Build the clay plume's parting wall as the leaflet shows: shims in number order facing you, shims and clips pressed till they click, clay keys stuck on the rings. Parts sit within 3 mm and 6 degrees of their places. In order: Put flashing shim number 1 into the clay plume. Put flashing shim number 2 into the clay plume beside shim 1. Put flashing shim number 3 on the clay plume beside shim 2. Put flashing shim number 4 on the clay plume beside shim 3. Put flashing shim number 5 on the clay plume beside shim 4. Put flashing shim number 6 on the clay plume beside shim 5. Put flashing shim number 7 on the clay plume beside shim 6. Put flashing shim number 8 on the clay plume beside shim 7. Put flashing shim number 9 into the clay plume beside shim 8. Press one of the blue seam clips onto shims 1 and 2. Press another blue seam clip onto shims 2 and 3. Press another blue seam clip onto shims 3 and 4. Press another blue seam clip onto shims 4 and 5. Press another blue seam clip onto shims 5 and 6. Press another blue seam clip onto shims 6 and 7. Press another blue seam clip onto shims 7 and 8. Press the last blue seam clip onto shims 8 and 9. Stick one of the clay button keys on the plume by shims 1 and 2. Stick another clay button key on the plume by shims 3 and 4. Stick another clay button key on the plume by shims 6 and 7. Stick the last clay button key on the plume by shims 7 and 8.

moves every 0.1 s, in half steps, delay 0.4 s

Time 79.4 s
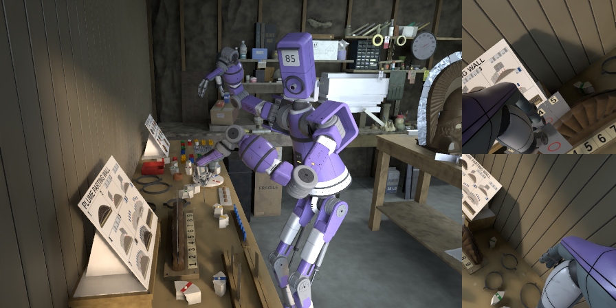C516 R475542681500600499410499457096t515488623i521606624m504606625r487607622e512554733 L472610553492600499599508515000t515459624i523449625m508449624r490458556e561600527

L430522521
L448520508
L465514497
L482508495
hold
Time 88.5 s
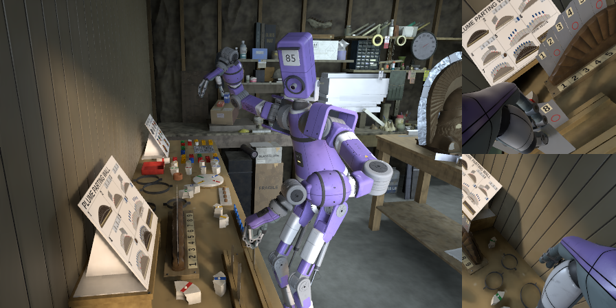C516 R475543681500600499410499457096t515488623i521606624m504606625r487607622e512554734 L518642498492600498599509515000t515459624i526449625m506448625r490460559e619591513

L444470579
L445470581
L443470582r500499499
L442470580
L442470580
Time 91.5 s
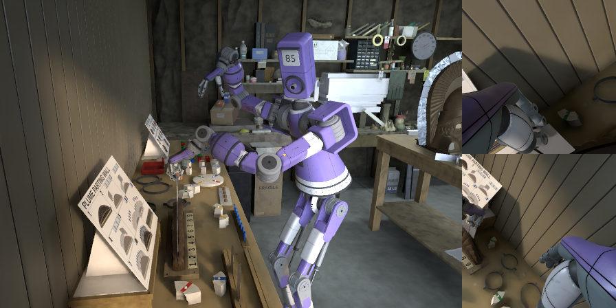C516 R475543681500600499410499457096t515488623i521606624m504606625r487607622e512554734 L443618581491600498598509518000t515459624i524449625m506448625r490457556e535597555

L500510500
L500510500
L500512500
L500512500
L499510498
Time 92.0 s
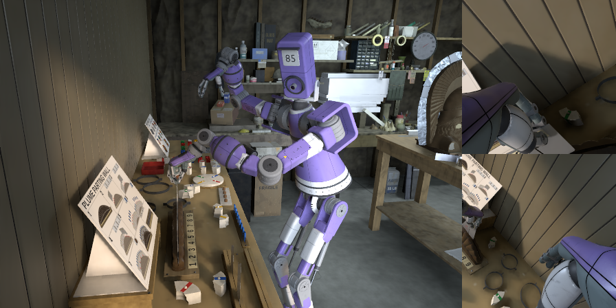C516 R475543681500600499410499457096t515488623i521606624m504606625r487607622e512554734 L443621580489599498597511521000t515459624i524449625m506448625r490457556e537600555

L501510497
L502510499
L500510500
L499510498t505476489i496513494
L500510500
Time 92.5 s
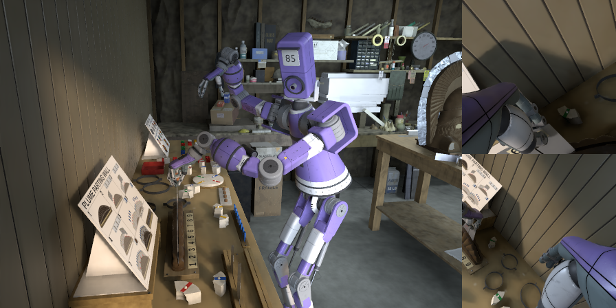C516 R475543681500600499410499457096t515488623i521606624m504606625r487607622e512554734 L443624580489599498597511521000t515459624i524449625m506448625r490457556e537601555

L502512499
L502512499
L500514500
L499520498
L501524497
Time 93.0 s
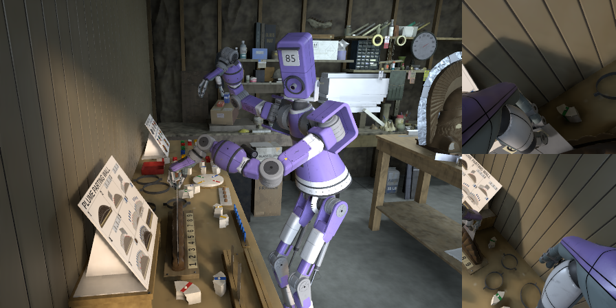C516 R475543681500600499410499457096t515488623i521606624m504606625r487607622e512554734 L443627580489599498597511521000t515459624i523449625m506448625r490457556e538602555

L502528499
R497500499 L501532497t503476489i497512495
L502534499
L502538499
L501542497
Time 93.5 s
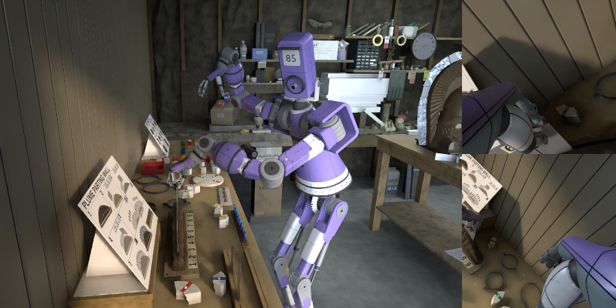C516 R475543681500600499410499457096t515488623i521606624m504606625r487607622e512554734 L443627580488599498597513521000t515459624i523449625m506448624r490457556e538603555

R494502499 L496502498499500498500
L496500498500500496500
hold
hold
hold
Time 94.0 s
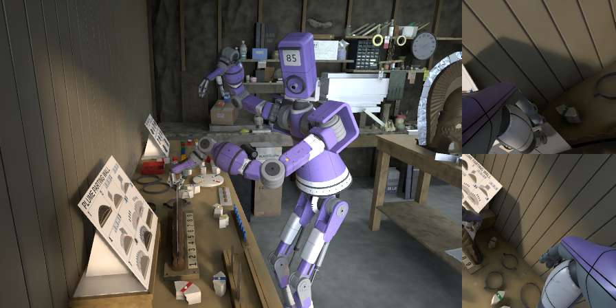C516 R476543681500600499410499457096t515488623i521606624m504606625r487607622e512554734 L443628580487599498597514521000t514457623i523448626m506447624r490457556e539604555

hold
L499502498t503481493i498509496m499508496
L501500497499498498500t501494498i499503499m500503499
Lt500501500i500499500m500499500
L499494498t500501500
L500474500t500501500i500498500m500498500
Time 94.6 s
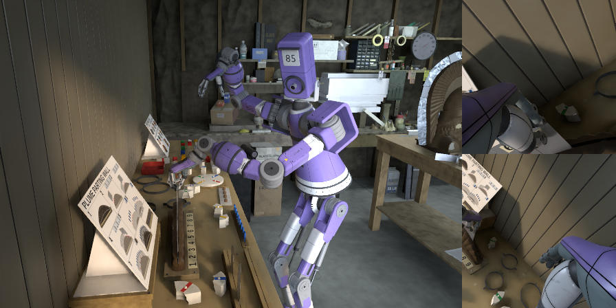C516 R475543681500600499410499457096t515488623i521606624m504606625r487607622e512554734 L443628580489599498597512521000t514458624i523449626m506448625r490457556e538603555

L502452499502502499500t500502500i500498500m500498500
L508430490t500505500i500493500m500495500r500501502
L516416477t500510500i500488500m500491500r500501505
L532430453500502500500t501508500i500491500r500502506
L548456431m500495500r500502506
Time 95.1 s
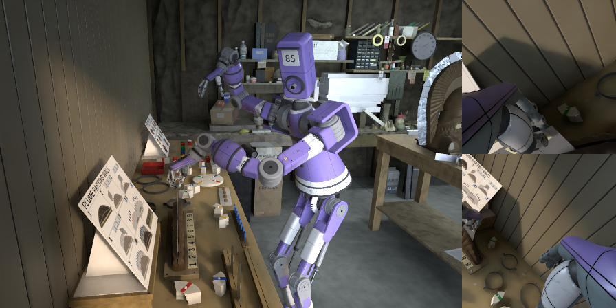C516 R475543681500600499410499457096t515488623i521606624m504606625r487607622e512554734 L443624580489599497597511521000t514461624i523446626m506445625r490457556e537602555

L557486418r500501505e547506433
L559510414501502497500
L560528416
L558534420r500500501
L558538417502502499500
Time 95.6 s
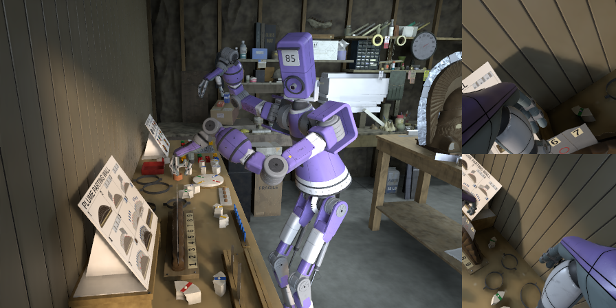C516 R475543681500600499410499457096t515488623i521606624m504606625r487607622e512554734 L452607568489599498597511520020t515470624i523436626m506436625r490460563e539597547

L557536418
L557536415501502497500
L557536418
L558538417
L558536420500502500500
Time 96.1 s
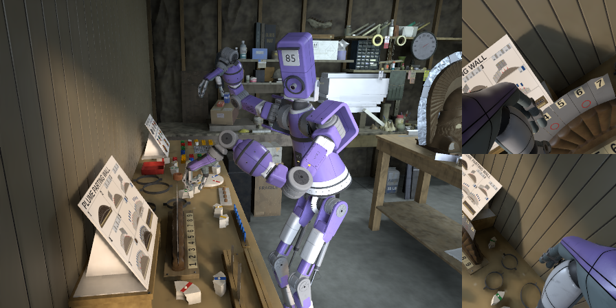C516 R475543681500600499410499457096t515488623i521606624m504606625r487607622e512554734 L466614547490599498598510519020t515471624i523435626m506435625r490460566e558603531

L558536417
L557536418
L558540417501502497500
L554538422e558484484
L546536432e549484487
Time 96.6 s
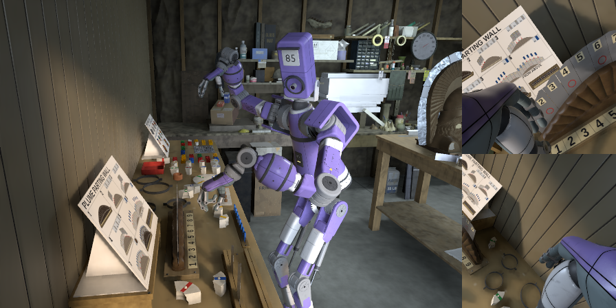C516 R475543681500600499410499457096t515488623i521606624m504606625r487607622e512554734 L484625522491600498598510517020t515471624i523435626m506435625r490460566e580605521

L540536441
L529532457
L519526474
L508514487
hold
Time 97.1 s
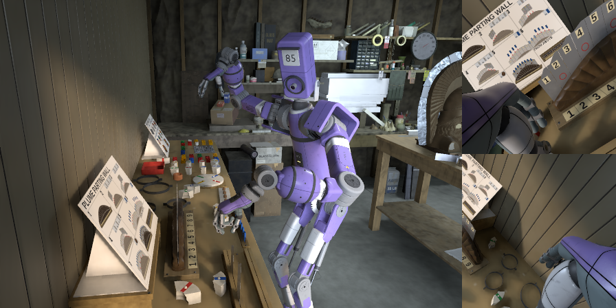C516 R475543681500600499410499457096t515488623i521606624m504606625r487607622e512554734 L498635501492600499598509515020t515471624i523435626m506435625r490460566e597602516

hold
hold
L499518510500502500500t500495500i500506500m500505500
L498534516
L499542513i500507499m500505500
L499538506t500496500i500507499m500505500
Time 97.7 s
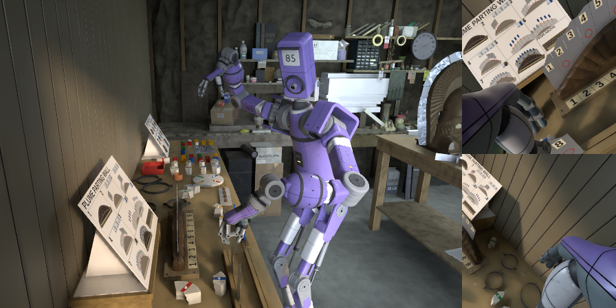C516 R475543681500600499410499457096t515488623i521606624m504606625r487607622e512554734 L502639496492600498598508516020t515471624i523435626m506435625r490460566e601602516

L499532503500502500500t500496500i500506500m500505500
L500522500t500496500i500505500m500505500
L500512500t500496500i500504500m500505500
Lt500496500m500505500
Lt500497499i499503499m500502499
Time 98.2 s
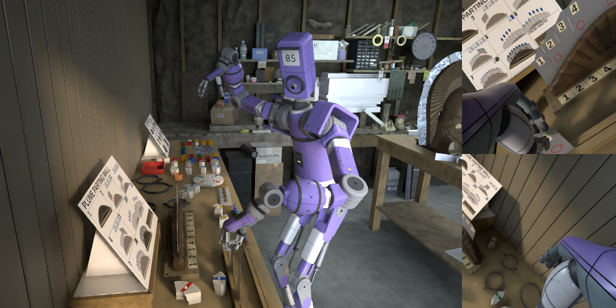C516 R475543681500600499410499457096t515488623i521606624m504606625r487607622e512554734 L501648498492600499599508515006t515465624i524445625m506443626r490460566e601605518

Lt501488495i498507497m500505496r500500498
Lt502478490i497511495m499509494r500500497
Lt503476489i497512494m499510494r500500497
L500486500i497513495r500500497
L498472501r500500497
L494462513i495513494r500500497
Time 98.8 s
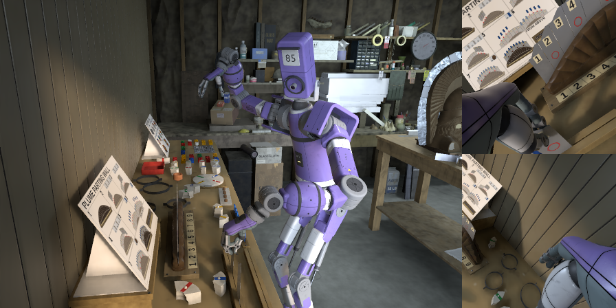C516 R475543681500600499410499457096t515488623i521606624m504606625r487607622e512554734 L501650498492600499599508514000t515461624i524449626m506448625r490460566e601606518

L486458530r500500497
L476458551
L468462568r500499498
L464464576
L461464583
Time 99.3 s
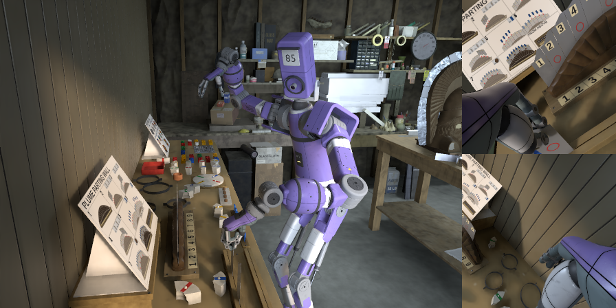C516 R475543681500600499410499457096t515488623i521606624m504606625r487607622e512554734 L501646499492600499599509514000t516460624i525450626m507449624r490460560e601605517

L460464585502500499500r500499498
L458464587
L458464587
L458464587
L460466585
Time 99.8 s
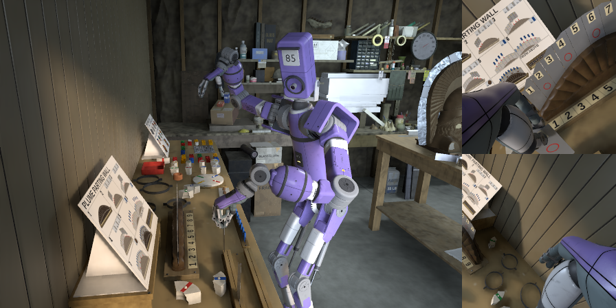C516 R475543681500600499410499457096t515488623i521606624m504606625r487607622e512554734 L492635518492600499599509514000t515459623i521449625m507449624r490459558e592607519

L458466587r500499500
L458464587
L460466585
L460466585
L458466587
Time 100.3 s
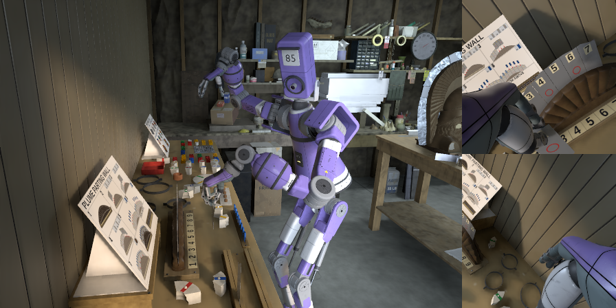C516 R475543681500600499410499457096t515488623i521606624m504606625r487607622e512554734 L481625542492600499599508514000t515459623i521449625m507449624r490458556e575609525

L457466585498500501500
L457468585e434474550
L453474585e437460543
L446484578e442456543
L435500568e448466553
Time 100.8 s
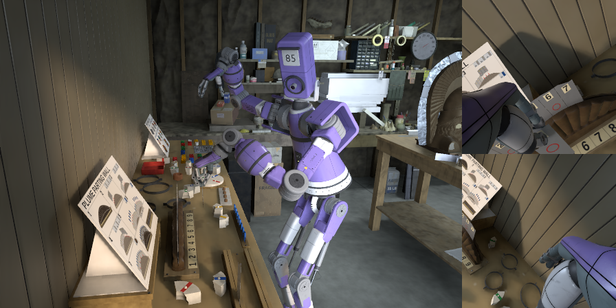C516 R475543681500600499410499457096t515488623i521606624m504606625r487607622e512554734 L470615566492600500599508514000t515459623i521449625m507449624r490457556e554607537

L428516558
L435530535
L443536515
L459534503
L472526497
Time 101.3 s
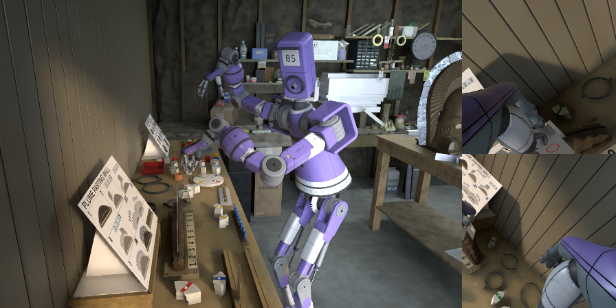C516 R475543681500600499410499457096t515488623i521606624m504606625r487607622e512554734 L455610588492600499599508514000t515459623i521449625m507449624r490457556e537597551

L488516496
L496506498
hold
hold
hold
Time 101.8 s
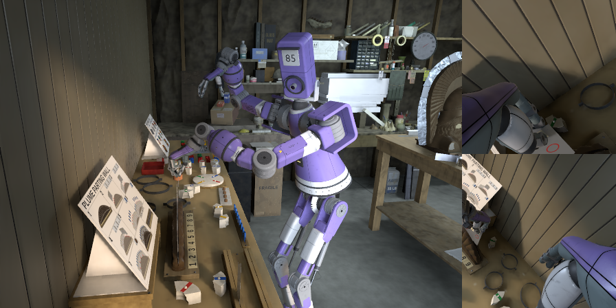C516 R475543681500600499410499457096t515488623i521606624m504606625r487607622e512554734 L441618593492600499599508514000t515459623i521449625m507449624r490457556e532595561

L502504499502500503500
L502508499506498506500
L502510499
L502510499
L500512500501500502500
